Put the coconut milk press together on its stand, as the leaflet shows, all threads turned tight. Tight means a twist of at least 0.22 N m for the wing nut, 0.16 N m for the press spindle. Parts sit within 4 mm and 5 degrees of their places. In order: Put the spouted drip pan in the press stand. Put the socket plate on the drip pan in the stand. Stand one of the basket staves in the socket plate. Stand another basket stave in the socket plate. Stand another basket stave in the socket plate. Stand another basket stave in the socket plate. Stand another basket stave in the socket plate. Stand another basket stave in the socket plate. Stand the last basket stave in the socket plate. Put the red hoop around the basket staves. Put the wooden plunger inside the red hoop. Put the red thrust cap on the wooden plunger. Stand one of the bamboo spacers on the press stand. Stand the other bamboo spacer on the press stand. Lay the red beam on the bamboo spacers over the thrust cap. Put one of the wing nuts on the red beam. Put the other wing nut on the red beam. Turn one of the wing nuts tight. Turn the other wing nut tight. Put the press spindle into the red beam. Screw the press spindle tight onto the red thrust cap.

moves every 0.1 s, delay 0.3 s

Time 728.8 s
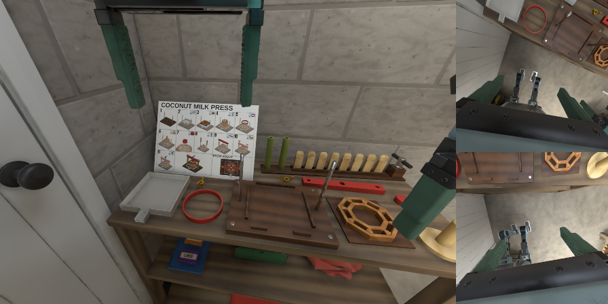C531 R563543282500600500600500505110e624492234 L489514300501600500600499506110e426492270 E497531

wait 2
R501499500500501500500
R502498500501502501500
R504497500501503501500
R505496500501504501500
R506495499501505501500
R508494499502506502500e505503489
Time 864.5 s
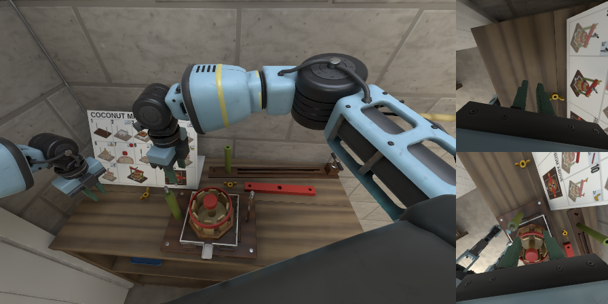C545 R469601336500600500524500597045e545536322 L391630328500600500544500590019e376548258 E484545

R538509547e519508503
R537508547e515508502
R536511544e509511502
R529511538
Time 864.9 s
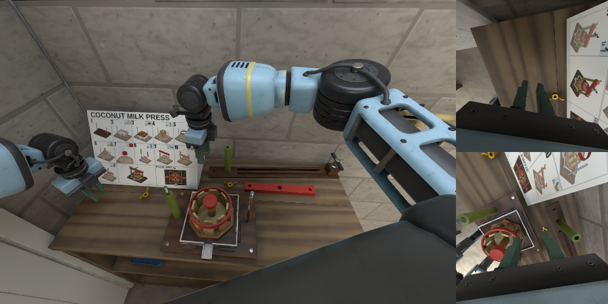C545 R483604354500600500524500597045e555538324 L391630328499600500544500590019e376548258 E484545

R517517522
R506519508
R501509502
hold
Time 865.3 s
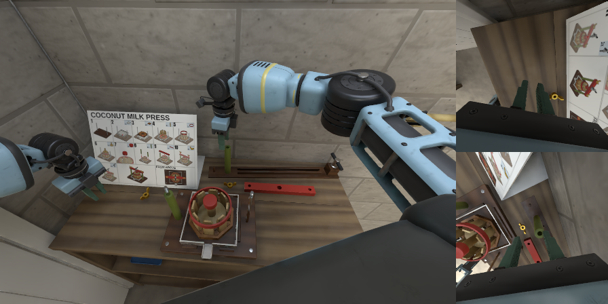C545 R497609372500600499525501597045e557544325 L391630328499600500544500590019e376548258 E484545

hold
hold
R499509500
R499518499500500499500
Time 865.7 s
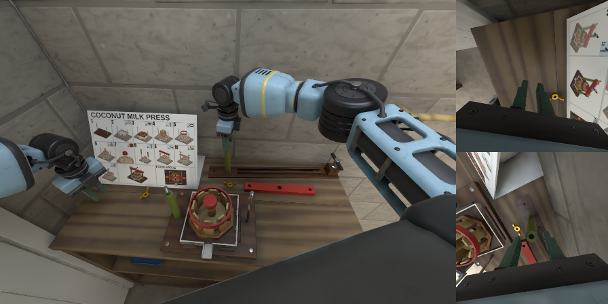C545 R498613373500600499524501597045e557545325 L391630328500600500544500590019e376548258 E484545

R499522499
R499519500
R500512500
hold
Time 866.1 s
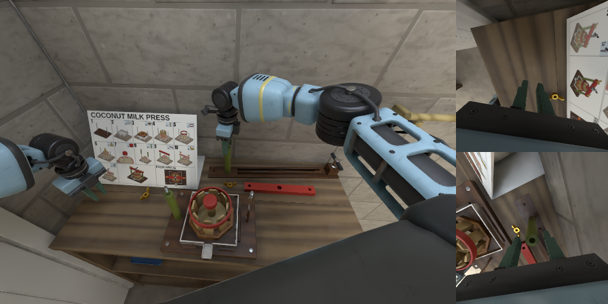C545 R498619373501600499524500597045e556549324 L391630328500600500544500590019e376548258 E484545

hold
R500500499500500500460
R500500500500500500460
R500500500500500500461
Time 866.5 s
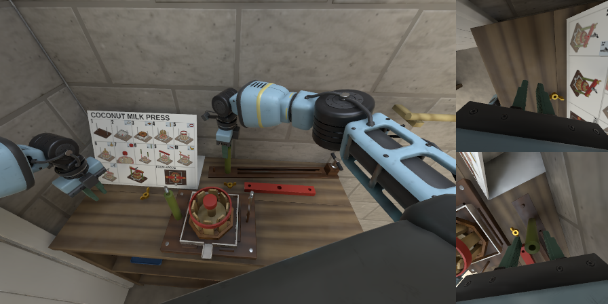C545 R498622373501600499525500597045e555550324 L391630328499600500544500590019e376548258 E484545

R500500500
hold
hold
R500493500
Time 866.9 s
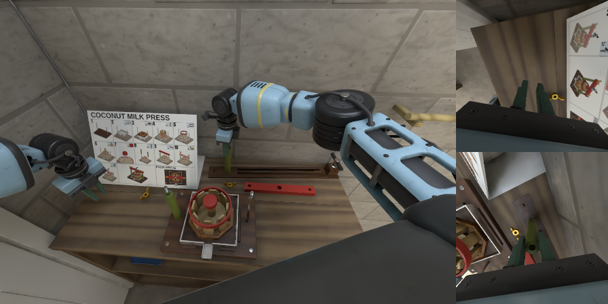C545 R498622373501600499525500597025e556550324 L391630328500600500544500590019e376548258 E484545

R500485500
R500481501e503486500
R500481499
R501478495
R504474489
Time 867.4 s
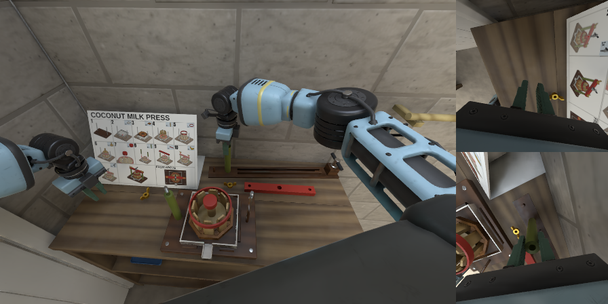C545 R498618373501600500525500597025e556547324 L391630328500600500544500590019e376548258 E484545

R508469474
R512465460e537474497
R514463453e538472494
R514462450e534475492
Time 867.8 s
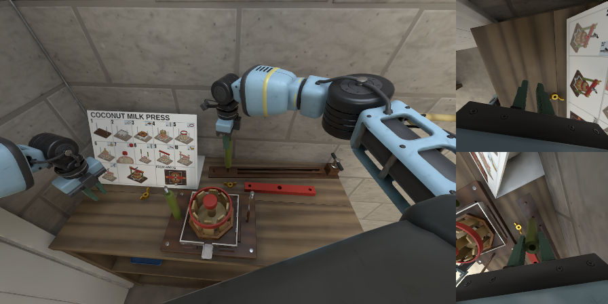C545 R499607369501600500525500597025e564540324 L391630328500600500544500590019e376548258 E484545

R514462450e532477490
R514462450e529478489
R515462450499500500500e526479488
R514461451e522478487
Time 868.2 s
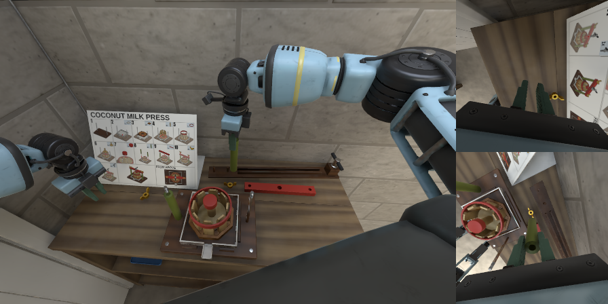C545 R505591349501600501524499597025e579529321 L391630328500600500544500590019e376548258 E484545

R514463452e518479487
R513467455e515482488
R509484467e512490492
R506500480
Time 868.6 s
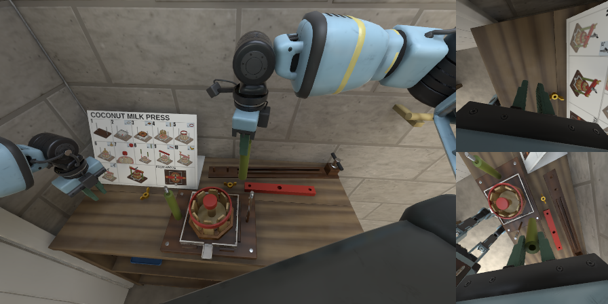C545 R511574328500600502524498597025e589519316 L391630328500600500544500590019e376548258 E484545

R502505491
hold
hold
hold
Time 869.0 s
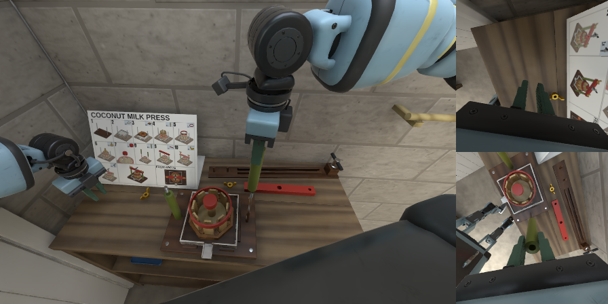C545 R515569316501600501524499597025e593517314 L391630328500600500544500590019e376548258 E484545

hold
R500502499
R500504499
R500505499
R500505500
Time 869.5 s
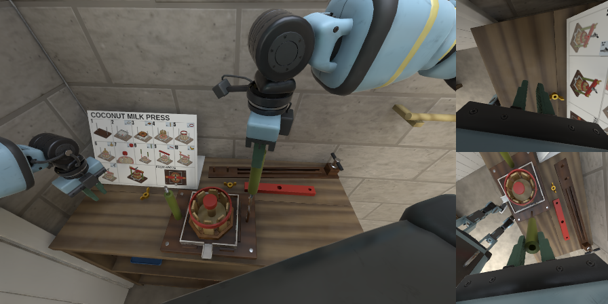C545 R515570315501600501524499597025e592517314 L391630328500600500544500590019e376548258 E484545

R500505500
R500505500
R500505500
R500505500
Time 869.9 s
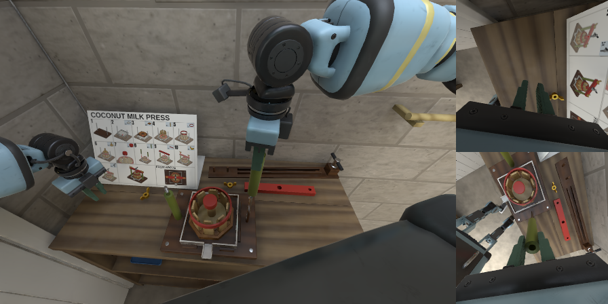C545 R515572315501600501524499597025e592518314 L391630328500600500544500590019e376548258 E484545

R500505500
R500506500
R500506500
R500505500
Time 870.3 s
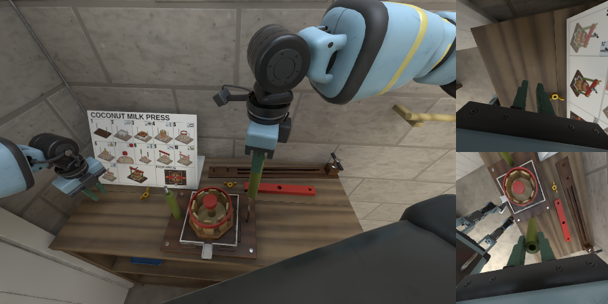C545 R515574315501600501524499597025e592519314 L391630328500600500544500590019e376548258 E484545

R500504500
R500505500
R500505500
R500505500
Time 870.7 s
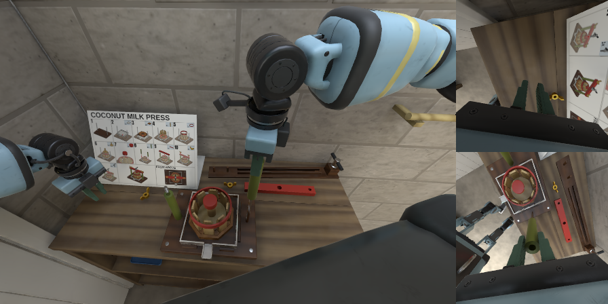C545 R515576315501600501524499597025e592521315 L391630328500600500544500590019e376548258 E484545

hold
hold
hold
R500511500
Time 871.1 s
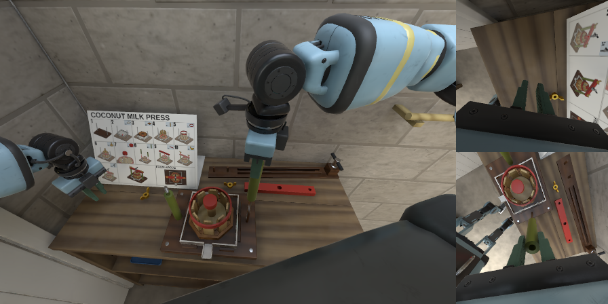C545 R515578315501600501524499597025e592522315 L391630328500600500544500590019e376548258 E484545

R501524500
R501534500e500512504
R500537500
R500539499
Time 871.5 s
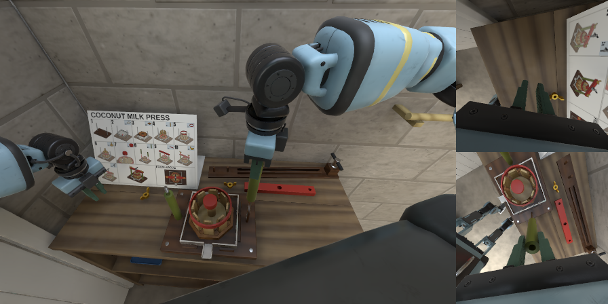C545 R515582315501600501524499597025e592524316 L391630328500600500544500590019e376548258 E484545

R500540499
R501539499499500500500
R501538499
R501533499499500500500e496515503
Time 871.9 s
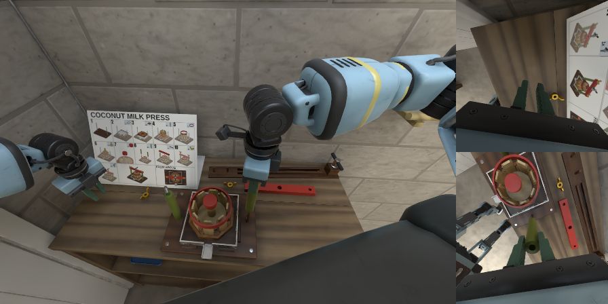C545 R515598315501600501524499597025e591532318 L391630328499600500544500590019e376548258 E484545

R501525499
R501516499
R501511498
hold
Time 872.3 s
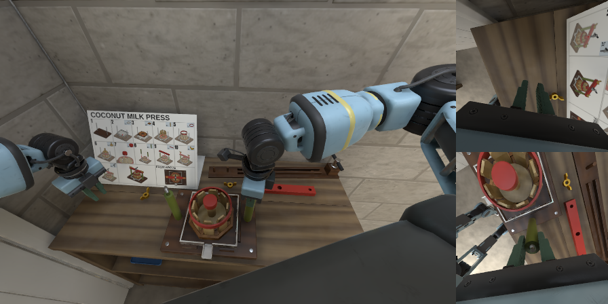C545 R515614316500600501524499597025e590539320 L391630328500600500544500590019e376548258 E484545

hold
hold
R500500500500500500500
hold
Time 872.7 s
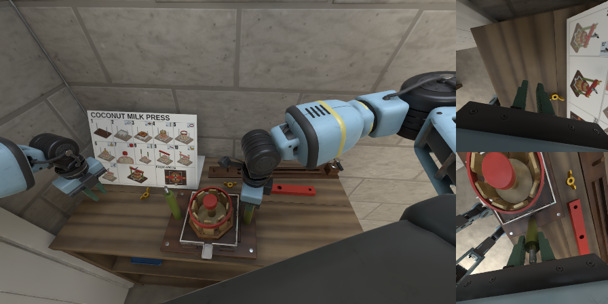C545 R515617316500600501524499597025e589540320 L391630328500600500544500590019e376548258 E484545

hold
hold
R500499499500500500517
hold
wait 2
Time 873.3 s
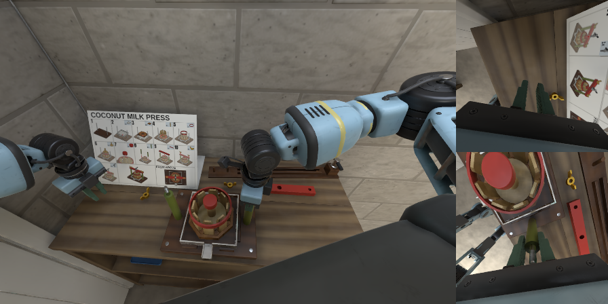C545 R515618315500600501524499597033e589541320 L391630328500600500544500590019e376548258 E484545

R501498501
R501491500
R501485499
R500483500
R500483500
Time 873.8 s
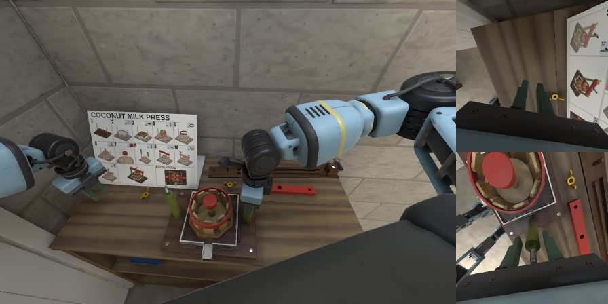C545 R515617315500600501524499597042e590540320 L391630328500600500544500590019e376548258 E484545

R500483500
R500483501
R500483501
R502485501
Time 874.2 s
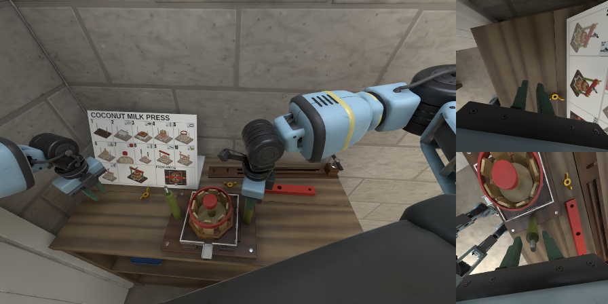C545 R515608315500600501524499597042e591536319 L391630328500600500544500590019e376548258 E484545

R508489502499499500500
R517498506499498500508e518497492
R530514510500497500500
R538529513500496500500
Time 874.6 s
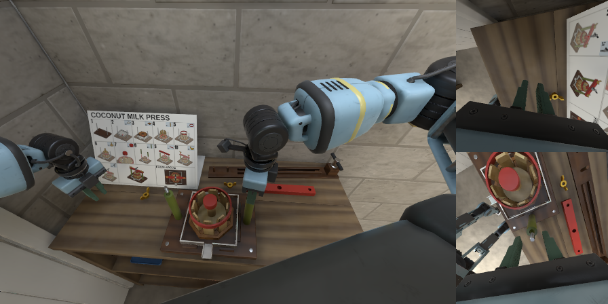C545 R516602316500600501524499597042e593533318 L391630328500600500544500590019e376548258 E484545

R542537516500496500500
R540538522501496500500
R535539528501496500500
R530539535500496500500e509513494
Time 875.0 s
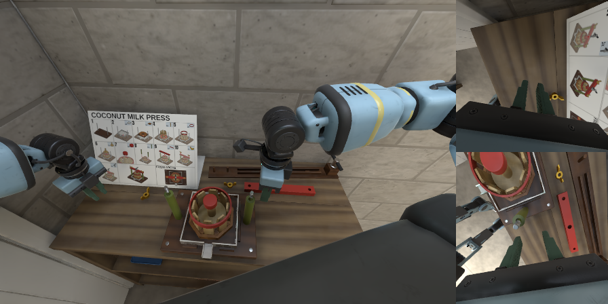C545 R529610321500600500519500598043e607539312 L391631328500600500544500590019e376548258 E484545

R524538540500495499500
R518537542501495499500
R515536541501496500500
R512534535501497500500
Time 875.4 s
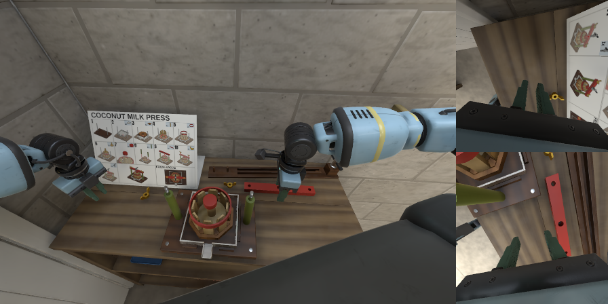C545 R545629337500600500512500599050e612546309 L391630328499600500544500590019e376548258 E484545

R506529521
R501521508
R499510502
hold
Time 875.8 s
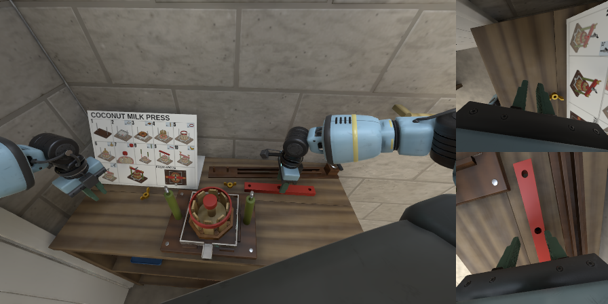C545 R550644350501600500507500600050e607553311 L391630328499600500544500590019e376548258 E484545

hold
hold
hold
R500505499
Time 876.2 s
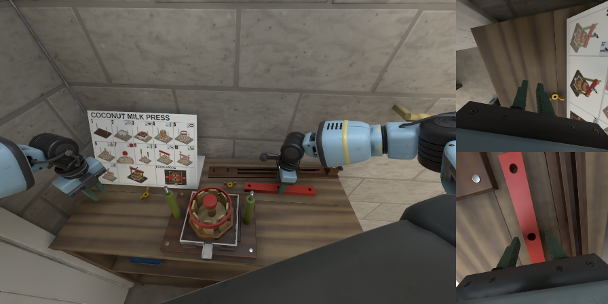C545 R550647351501600500507499600050e606554312 L391630328500600500544500590019e376548258 E484545

R500510499
R500513499e495503503
R500511500
R500506500
hold
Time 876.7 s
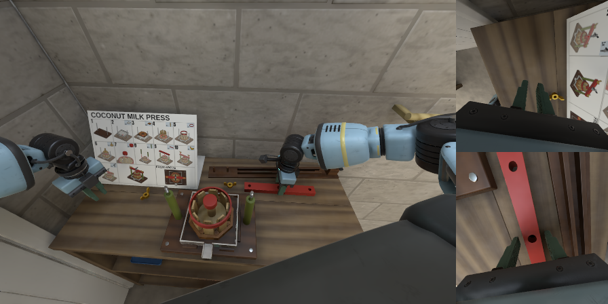C545 R550650351501600500507500600050e605555313 L391630328500600500544500590019e376548258 E484545

hold
R500500500500500500460
R500500500500500500460
R500500500500500500460
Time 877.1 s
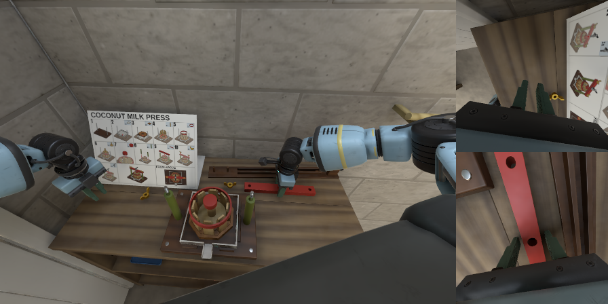C545 R550652351501600501507499600050e604556313 L391630328499600500544500590019e376548258 E484545

R500500500500500500490
R500500500500500500490
R500500500500500500490
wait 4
R500492500
R500483500
R499468501
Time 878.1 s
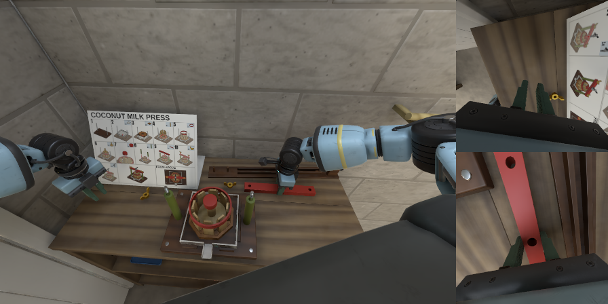C545 R550652351501600501507499600034e604556313 L391630328500600500544500590019e376548258 E484545

R499455500
R498444500e511475494
R496440499e510474494
R488439495e505476496
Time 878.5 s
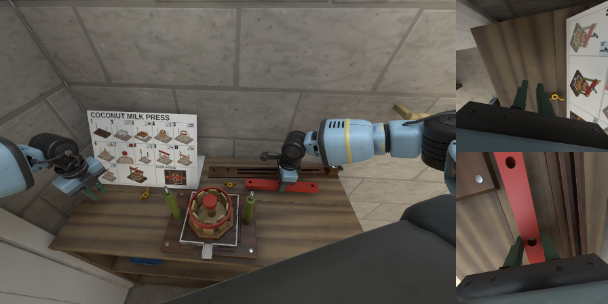C545 R550637350501600501507499600034e608551311 L391630328499600500544500590019e376548258 E484545

R478444489e498478500
R465453483e487480507
R455466478e478485513
R449476475e471486516
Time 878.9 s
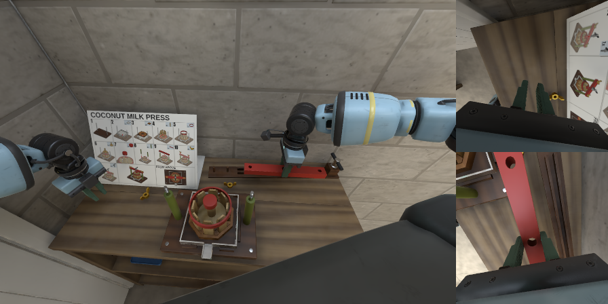C545 R545615348501600501507499600034e610540309 L391630328499600500544500590019e376548258 E484545

R447481474e465487517
R446484473e460488517
R446484473e457488515
R446484472e453489513
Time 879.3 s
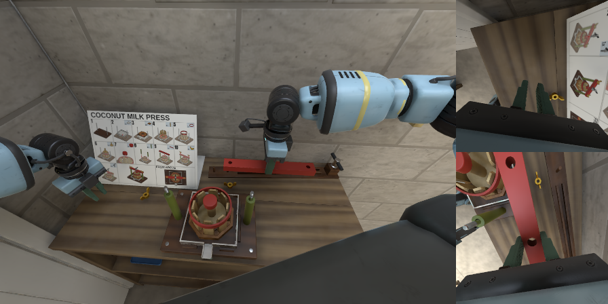C545 R524603337501600501508499600034e597534316 L391630328499600500544500590019e376548258 E484545

R446483473e452489510
R448486474e451491507
R452487477e454491503
R467498484e467497501
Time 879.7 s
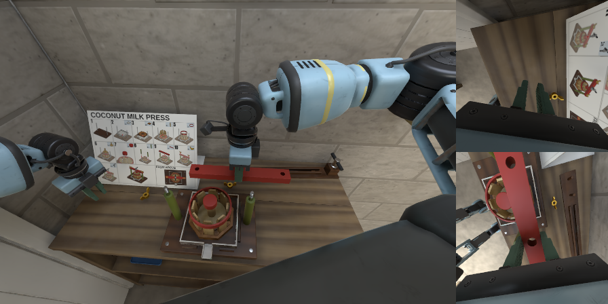C545 R501597325501600501507499600034e577529322 L391630328499600500544500590019e376548258 E484545

R482508491e481503501
R494509496e491504501
hold
hold
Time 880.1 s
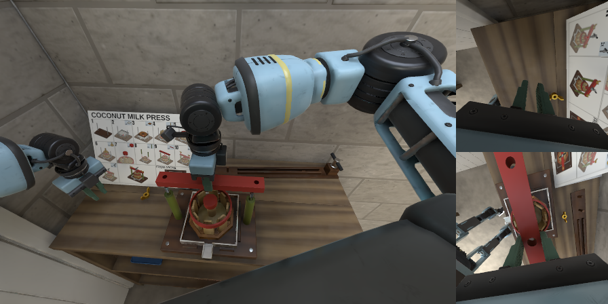C545 R485596317501600501507499600034e562528323 L391631328500600500544500590019e376548258 E484545

R500498500
R500499500
R500501500
R500503500
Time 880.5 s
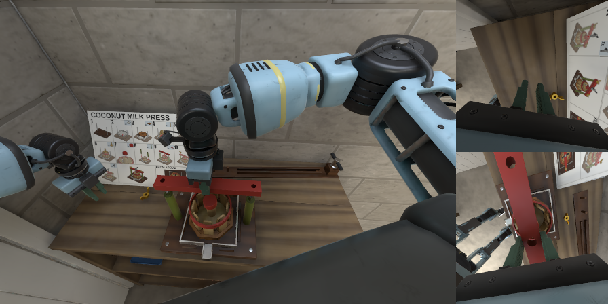C545 R485597317500600501507499600034e561528323 L391630328500600500544500590019e376548258 E484545

R500504500
R500504500
R500504500
R500504500
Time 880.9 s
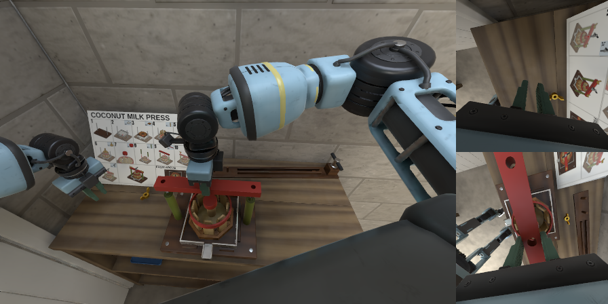C545 R485599317500600501507499600034e561530323 L391630328500600500544500590019e376548258 E484545

R500504500
R500504499
R500504499
R501504500
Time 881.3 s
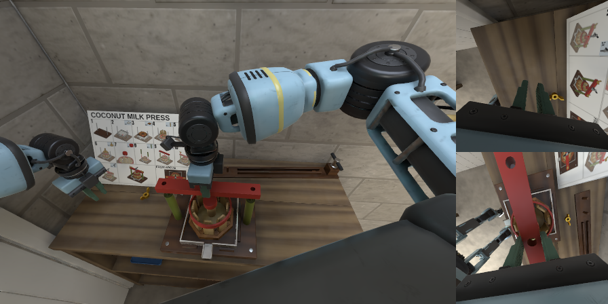C545 R485601317500600501507499600034e561531323 L391630328500600500544500590019e376548258 E484545

R501504500
R500504500
R500504500
R500504500
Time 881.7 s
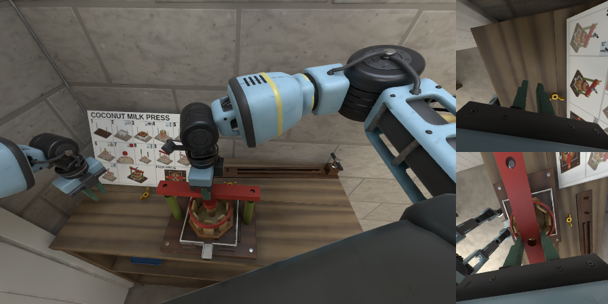C545 R485604317500600501507499600034e561532324 L391630328500600500544500590019e376548258 E484545

R500504499
R500503499
R500503500
R500503500
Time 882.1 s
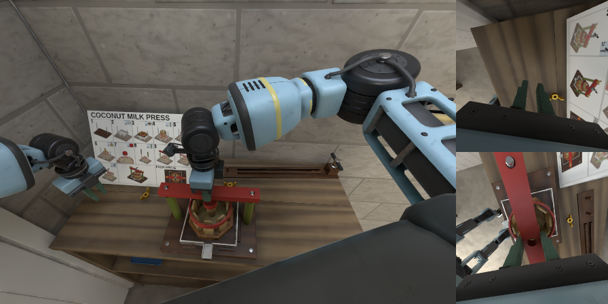C545 R485607317500600501507499600034e560534324 L391630328500600500544500590019e376548258 E484545

R500502500
hold
hold
R500501500500499500516
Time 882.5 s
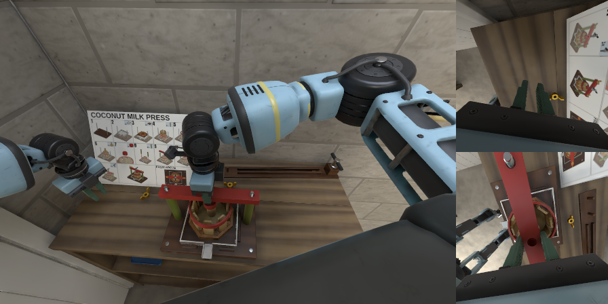C545 R485608317500600501507499600034e560535324 L391630328500600500544500590019e376548258 E484545

hold
hold
hold
R500496500 L501496501
R500490500 L504490502500499500500
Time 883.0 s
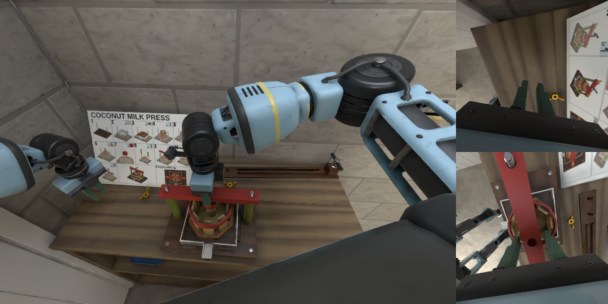C545 R485609317500600501506499600050e560535324 L391630328500600500544500590019e376548258 E484545

R502485504500495500500 L512493507500497500540
R505484511500484500500e508491499 L525505513500495500540
R509488520500472500518e511495499 L535516518500493500540
R512495528500463500500e514502500 L538521521500492500500
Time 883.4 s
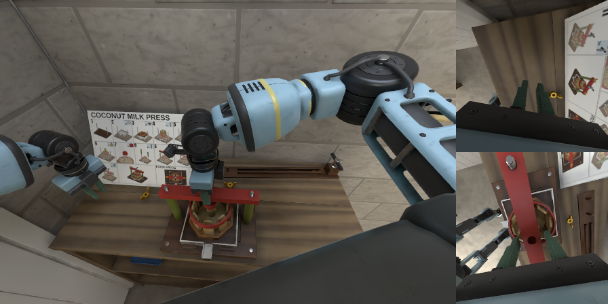C545 R485604319500600501500499600050e561533324 L395628331500600500541500591036e377547260 E484545

R513499532500457500500e514505500 L538523521500492500500
R513501532500454500500e511508501 L536525518500492500500
R512499532500453500500e511506500 L529523516501493500500
R513501532500455500500e509506500 L515522508
